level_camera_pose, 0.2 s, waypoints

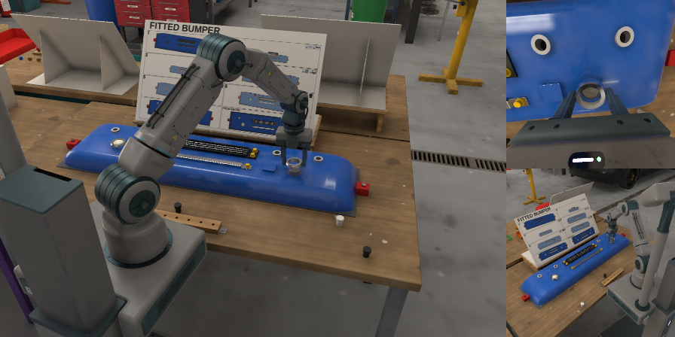R 138 781 1157, 6 100 -2, 96 -6 -26, 57. Base. Camera 890, 0 57 82, 100 0 0
R535695539506600498596494474057 B500500500

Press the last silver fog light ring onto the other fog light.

R535696539506600498597494474047
